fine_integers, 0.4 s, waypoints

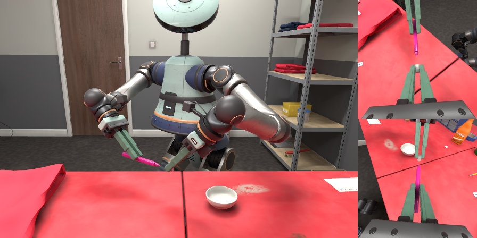R 483 217 103, -11 75 -65, 97 22 8, 10. L 457 339 101, 21 -62 -76, -97 -22 -8, 9. Camera 878 767 405, -70 -66 -27, -69 72 1
48338,21678,10319,-14668,-19038,-7709,984,45670,33897,10118,20409,-16743,8303,937

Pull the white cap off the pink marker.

48270,26032,7053,-16113,-17833,-7999,13,41544,38704,9955,24458,-12178,9123,0
